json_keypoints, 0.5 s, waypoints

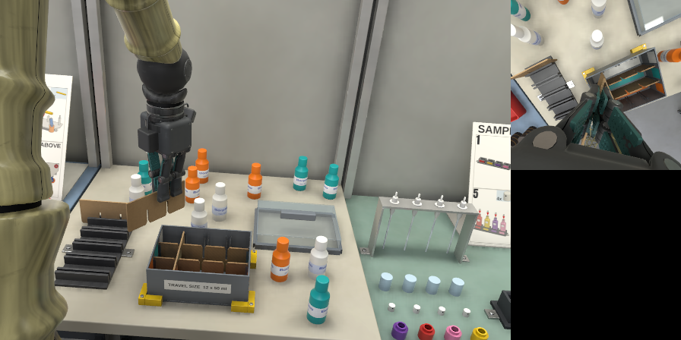R 576 -460 176, 0 0 -100, -89 -45 0, 2. Camera -192 -316 639, 81 -34 -47, -35 -93 7
{"arm": {"points": [576.5, -460.3, 296.1, 586.1, -455.2, 176.1, 566.4, -465.2, 176.1]}}

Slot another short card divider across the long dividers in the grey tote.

{"arm": {"points": [533.6, -533.8, 295.1, 538.2, -524.8, 175.1, 528.1, -542.0, 175.1]}}
